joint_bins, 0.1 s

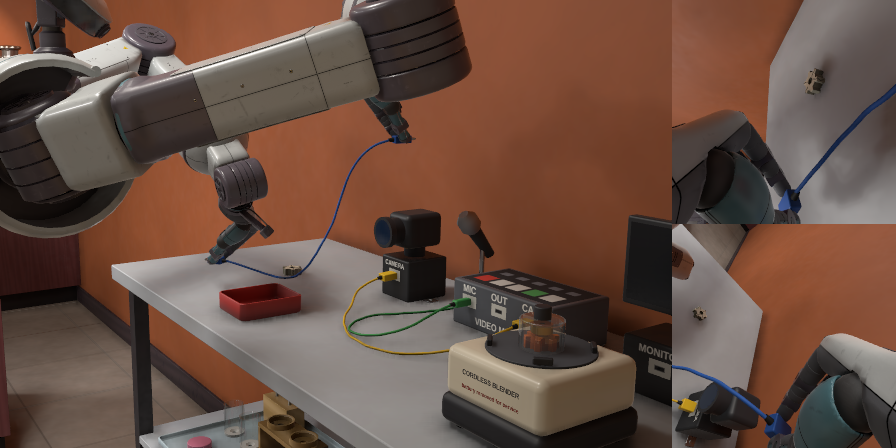R joints 144 50 -96 113 86 -54 -8, 738 -96 346, 46 -14 -88, 36 93 4, 7, tips 21 38 153, 24 76 155, 9 56 78. L joints 141 35 -130 130 70 -111 112, 543 261 70, -31 56 -77, -84 -54 -6, 7, tips 21 -39 153, 24 -77 155, 9 -56 79. Torso joints 400. Base. Camera -203 -1278 462, 55 81 -19, 83 -56 0

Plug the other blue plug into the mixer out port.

126 133 128 129 131 130 119 0 128 128 128 128 128 128 128 128 128 135 128 131 131 126 130 115 0 128 128 128 128 128 128 128 128 128 129 128 128 128
